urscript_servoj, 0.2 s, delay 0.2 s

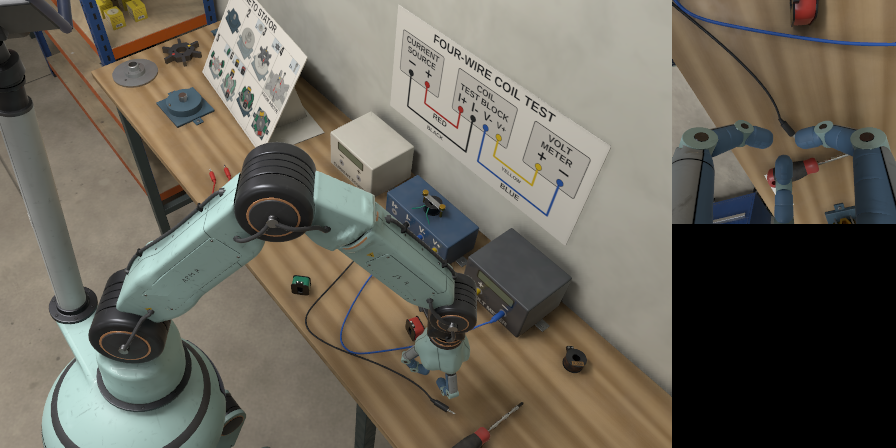R joints 39 30 101 9 42 4, 381 -317 87, 2 0 -100, 65 -76 1, 25, tips 0 -21 132, 18 10 132, -17 10 132. Torso joints 265. Base. Camera -86 -629 1173, 38 51 -77, 80 -60 0
servoj([0.6770, 0.5213, 1.7638, 0.1491, 0.7332, 0.0758])
rq_move(210)
set_thumb([0.000, -0.021, 0.132])
set_index([0.018, 0.010, 0.132])
set_middle([-0.017, 0.010, 0.132])
set_torso([0.265])
set_base([0.000, 0.000, 0.0000])

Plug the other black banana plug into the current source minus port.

servoj([0.7427, 0.5497, 1.7466, 0.1576, 0.7359, 0.1087])
set_index([0.017, 0.010, 0.132])
set_middle([-0.018, 0.010, 0.132])
